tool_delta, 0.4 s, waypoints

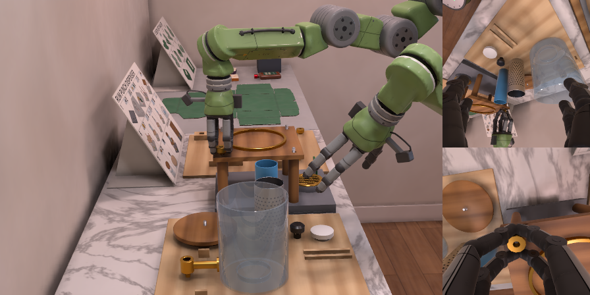R -20 525 1405, 0 100 0, 12 0 99, 0, tips 19 -5 146, 18 5 146, -18 6 147, -18 -1 143. L 208 455 1090, -40 82 41, -71 0 -70, 126, tips 18 74 146, 18 -74 147, -18 -74 147, -18 74 146. Base. Camera 697, -1 35 94, 100 4 0

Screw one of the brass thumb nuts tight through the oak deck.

R499500498500500438517t499489501i500513500m500513500r500482503 L500500499t500499501i500500500m500500500r500500500 B500500500
